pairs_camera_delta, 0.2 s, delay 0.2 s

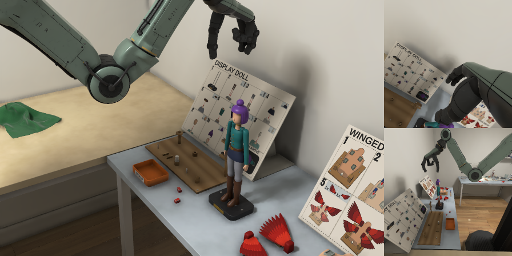R 103 -213 1251, -2 88 48, 86 -23 46, 83, tips 20 4 149, 30 104 150, 8 108 150, -13 48 80. Camera 1590, 2 -88 -47

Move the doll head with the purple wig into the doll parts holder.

position x=+19 y=+64 z=-62 rotation rx=-0.3 ry=-3.1 rz=-1.4 grip=-22 thumb thumb_x=+0 thumb_y=+10 thumb_z=+0 index index_x=+0 index_y=-9 index_z=+0 middle middle_x=+0 middle_y=-12 middle_z=+0 ring ring_x=+0 ring_y=+0 ring_z=+1
